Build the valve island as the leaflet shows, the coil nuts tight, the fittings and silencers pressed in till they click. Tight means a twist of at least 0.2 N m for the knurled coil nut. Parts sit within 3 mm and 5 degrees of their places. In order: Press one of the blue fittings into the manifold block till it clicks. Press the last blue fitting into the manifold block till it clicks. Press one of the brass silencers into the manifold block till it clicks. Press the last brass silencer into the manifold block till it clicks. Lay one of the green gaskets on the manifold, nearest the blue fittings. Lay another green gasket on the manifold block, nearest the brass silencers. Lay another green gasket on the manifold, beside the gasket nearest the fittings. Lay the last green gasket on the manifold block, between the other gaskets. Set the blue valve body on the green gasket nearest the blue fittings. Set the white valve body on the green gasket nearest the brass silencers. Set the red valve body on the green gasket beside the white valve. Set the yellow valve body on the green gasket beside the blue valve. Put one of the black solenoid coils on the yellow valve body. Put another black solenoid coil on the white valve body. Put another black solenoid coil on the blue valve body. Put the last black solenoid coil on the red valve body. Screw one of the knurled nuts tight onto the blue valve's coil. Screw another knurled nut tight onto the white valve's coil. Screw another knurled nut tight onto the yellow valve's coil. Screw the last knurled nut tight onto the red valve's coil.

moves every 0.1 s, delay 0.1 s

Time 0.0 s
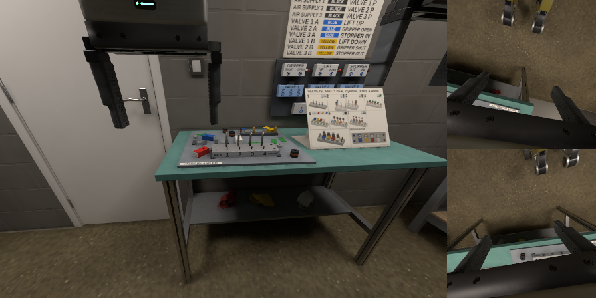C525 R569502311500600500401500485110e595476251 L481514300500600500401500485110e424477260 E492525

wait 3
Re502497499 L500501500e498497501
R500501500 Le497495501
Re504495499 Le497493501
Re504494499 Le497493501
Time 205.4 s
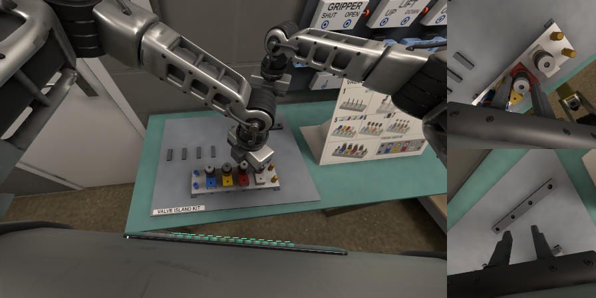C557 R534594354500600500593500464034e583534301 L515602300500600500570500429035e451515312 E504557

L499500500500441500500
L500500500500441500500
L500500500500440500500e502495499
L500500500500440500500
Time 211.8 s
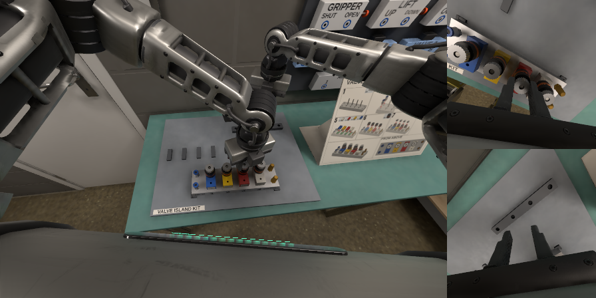C557 R534594354500600500593500464034e583534301 L515602301500600500599500516024e452514312 E504557

L500500500500560500500
L500500500500560500500
L500500500500559500500
L500500500500559500500
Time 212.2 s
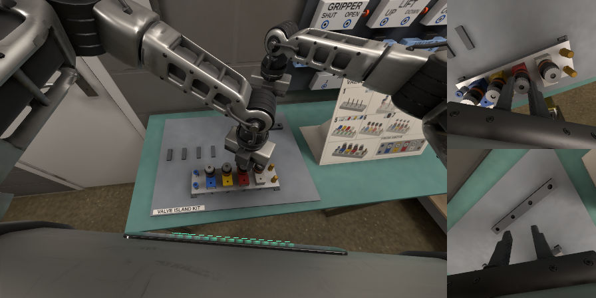C557 R534594354500600500593500464034e583534301 L515602301500600500581500441024e451515312 E504557

L500500500500559500500
L500500499500559500500e500500500
L500500499500560500500
L500500499500560500500
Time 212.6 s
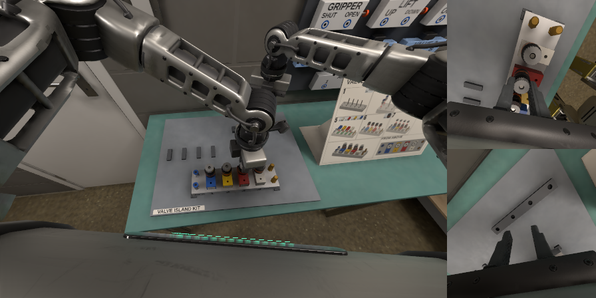C557 R534594354500600500593500464034e583534301 L515602301500600500494500400024e451516313 E504557

L500500499500559499500
L500500499500559499500
L500500499500560500500e500499500
L500500499500560500500
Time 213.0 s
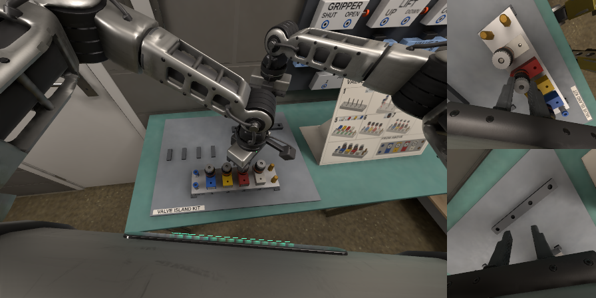C557 R534594354500600500593500464034e583534301 L515602301500600500418500443024e450517313 E504557

L500500499500559500500
L500500499500559500500
L500500499500560500500
L500500500500560500500e500499500
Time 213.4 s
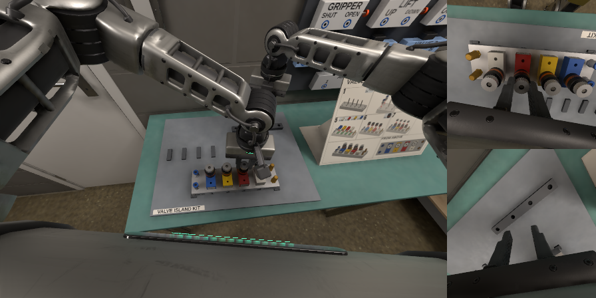C557 R534594354500600500593500464034e583534301 L515602301500600500402500518024e450518313 E504557

L500500500500559500500
L500500500500551500510
L500500500500510500500
L500500500500465500500
